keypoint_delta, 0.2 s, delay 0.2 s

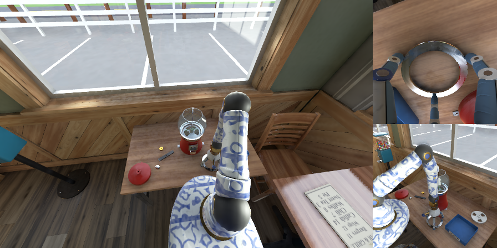R 182 867 396, -1 100 0, -78 -1 62, 136, tips 0 -77 148, 66 37 147, -66 37 147. Base. Head -7 49. Camera 882, 0 75 66, 100 0 0

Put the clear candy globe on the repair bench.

R500456500504500497496500504t500497500i504502500m498502500 B500500500
